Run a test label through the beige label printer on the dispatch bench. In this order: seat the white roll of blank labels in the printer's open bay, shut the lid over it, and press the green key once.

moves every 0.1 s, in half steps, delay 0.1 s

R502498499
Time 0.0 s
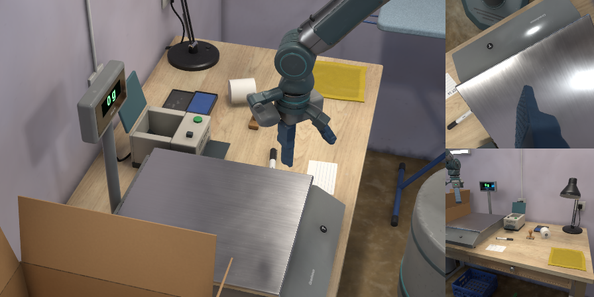C537 R532733559500600500413500450090e598602542

R501500511
R500504532
R497508557503500501500
R494510575
R489514591504494500500
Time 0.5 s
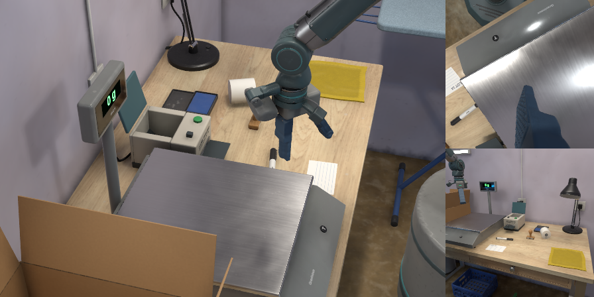C537 R531735570500600501413500450090e595604547

R488516605504488500500
R488518613506482499500
R489520614507478501500
R489520614510474501500
R489520614512470500500
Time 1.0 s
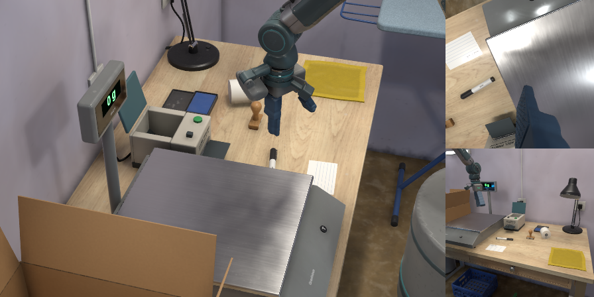C537 R527741601500600506423503436090e587611561

R486520614511466499500
R487522615511464499500
R487524615512462498500
R487524615514462497500
R486524614514460497500
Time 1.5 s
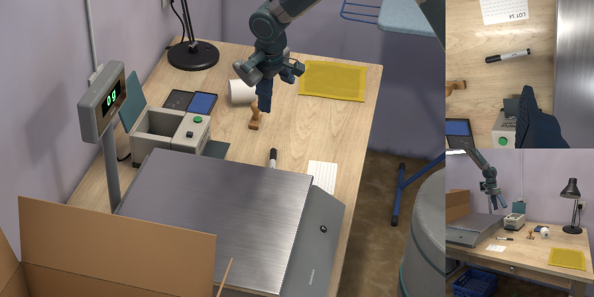C537 R523748632499599514448512415090e580622576

R486524614514460497500
R487526615513460495500
R486528614515462494500
R486530614516462496500
R486532614516464496500
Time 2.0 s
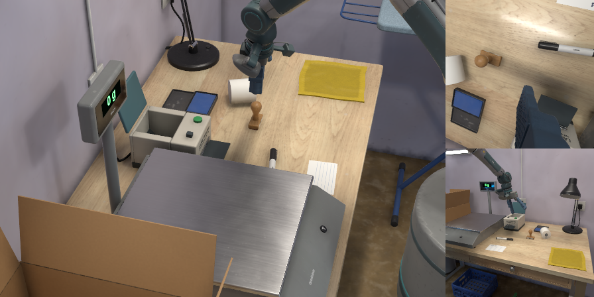C537 R519756663498597525483524404090e575638591

R487536611518468495500
R486540609518470495500
R485544600516474496500
R488548589514480497500
R492546567512486498500
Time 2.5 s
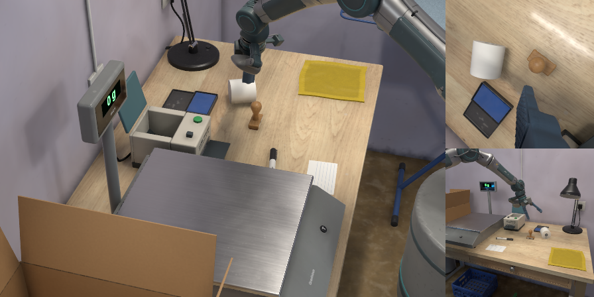C537 R515768691495593535508536407090e572660605

R495538540508490498500
R498522517504494500500
R500506504
hold
hold
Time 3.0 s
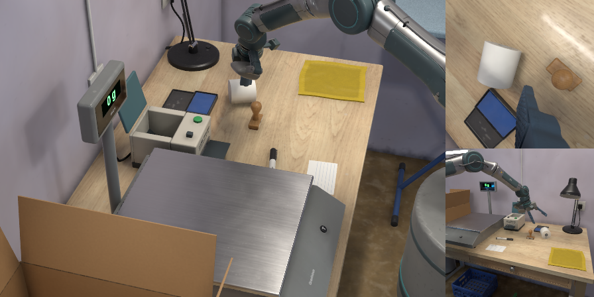C537 R514774697494592538513539409090e571668608

hold
R501498497
hold
R503496496
hold
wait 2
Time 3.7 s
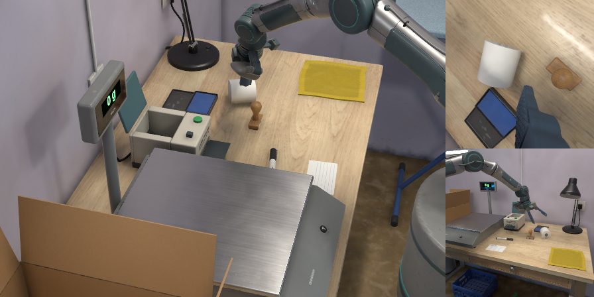C537 R514774697494592538513539409090e571668607

R502514508
R504532519
R503552530502500499500
R503558535
R503562533
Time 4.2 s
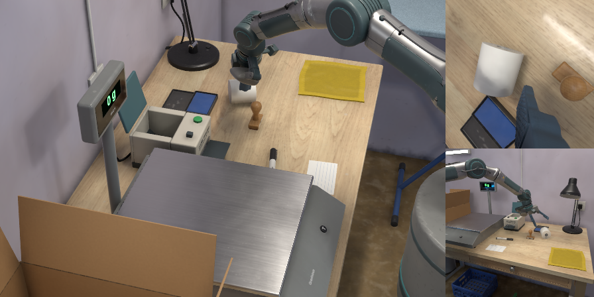C537 R514785702495592538513539409090e570681611

R502556529
R502544520
R501530513
R500520509
R502514503
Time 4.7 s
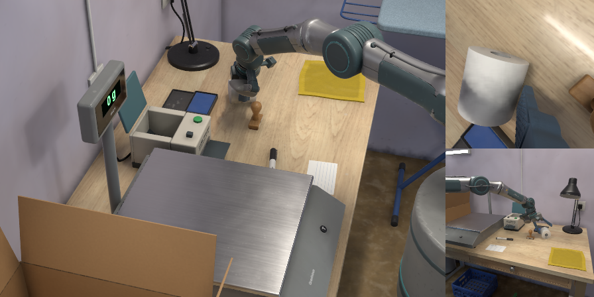C537 R513797708495592539513539409090e571701613

R503506501
hold
R504496495
R504494495500498500460
R504494495500498500460
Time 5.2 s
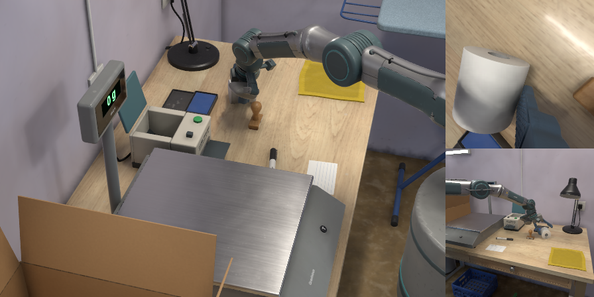C537 R513798709495592539514539409090e571704613

R504496495501500502460
R504496495501500502460
R504496495500500500460
R504496495500500500490
R503496496500500500490
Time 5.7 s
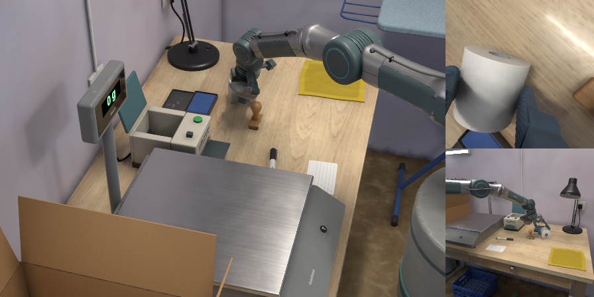C537 R513798709494592539514539409065e571702613

R503496498500500500490
hold
hold
R504496495
hold
hold
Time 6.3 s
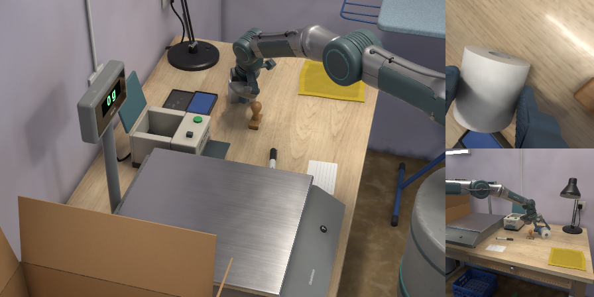C537 R513798709494592539514539409065e571703613

hold
hold
R506496494
hold
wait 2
R504482495
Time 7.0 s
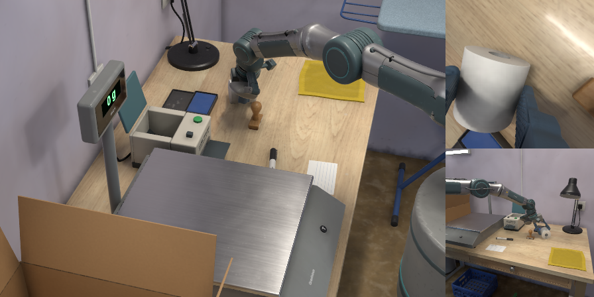C537 R513798709494592539514539409065e571702613

R504468495
R502446492500500500500
R498428485
R489406472499496498500
R481396458498494497500
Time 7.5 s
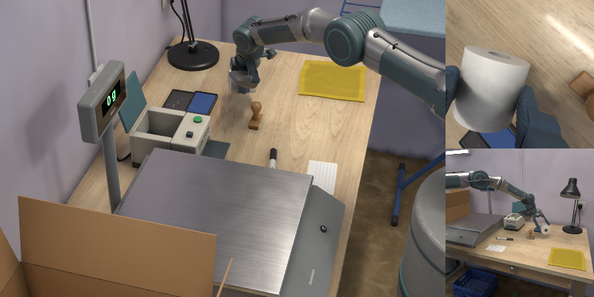C537 R512783706494592538515539409065e571685612

R472396442498492497500
R464406428498488497500
R457418416495476496500
R452432410491462492500
R447446406490452490500
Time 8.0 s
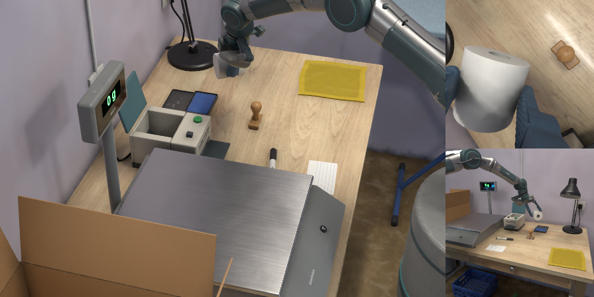C537 R502760687492594533534534412065e568661601

R444458405487444489500
R445468407488440491500
R446476411489440492500
R442484413489440497500
R439494415490440499500
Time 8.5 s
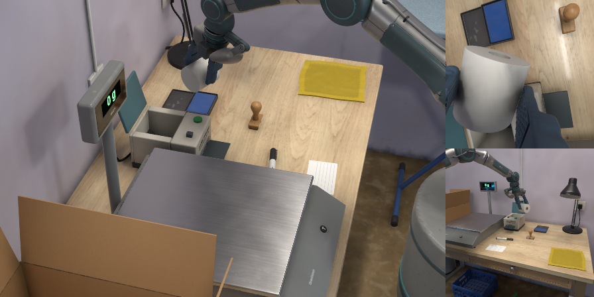C537 R486753662486597518577522440065e563655593

R433504421491442500500
R430514432493450504500
R441520457497464506500
R459518480499478507500
R481508495500490504500
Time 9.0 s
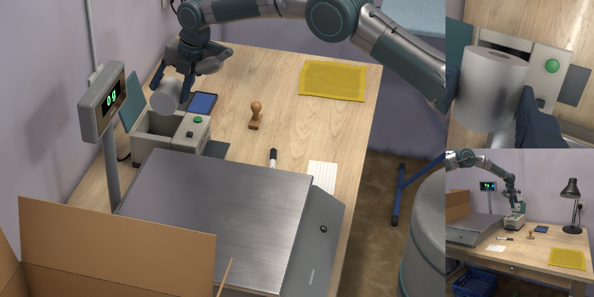C537 R470757648480598506594521473065e556663590

hold
R503496498
hold
hold
hold
R503498501
